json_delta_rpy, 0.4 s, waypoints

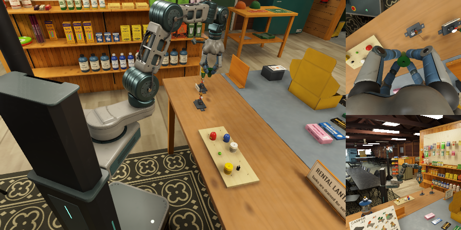R 547 -312 1054, -1 0 -100, 78 -63 -1, 27, tips 0 -21 157, 23 0 157, 0 24 157, -23 0 157. Base. Camera -453 -452 1505, 76 25 -60, 33 -94 2

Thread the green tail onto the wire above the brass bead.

{"arm": {"position": {"x": 59.8, "y": 41.5, "z": 0.2}, "rotation": {"roll": 0.0, "pitch": -0.2, "yaw": 0.1}, "grip": 0.07, "thumb": {"thumb_x": 0.0, "thumb_y": 4.2, "thumb_z": -1.8}, "index": {"index_x": -8.2, "index_y": 0.0, "index_z": -3.3}, "middle": {"middle_x": 0.0, "middle_y": -6.9, "middle_z": -2.5}, "ring": {"ring_x": 6.4, "ring_y": 0.0, "ring_z": -2.8}}}
